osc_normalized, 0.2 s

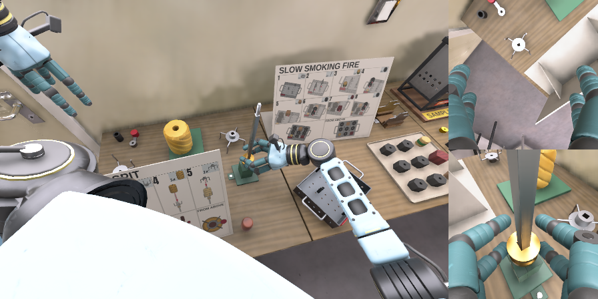R 424 140 132, -23 84 -48, 96 27 0, 25, tips 19 -21 131, 19 21 131, -19 24 132, -19 -23 132. L 200 521 387, 0 0 -100, 0 -100 0, 112, tips 19 66 131, 19 -66 131, -19 -66 131, -19 66 131. Base. Head 32 57. Camera 111 39 674, 46 28 -84, 52 -85 0

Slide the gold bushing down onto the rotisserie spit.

[0.000, 0.000, 0.000, 0.000, 0.000, 0.000, 0.25, 0.000, -0.077, -0.001, 0.000, 0.073, 0.000, 0.000, 0.063, 0.037, 0.000, -0.062, 0.038, 0.000, 0.000, 0.000, 0.000, 0.000, 0.000, -1.00, 0.000, 0.000, 0.000, 0.000, 0.000, 0.000, 0.000, 0.000, 0.000, 0.000, 0.000, 0.000, 0.000, 0.000, 0.000, 0.000, 0.000]
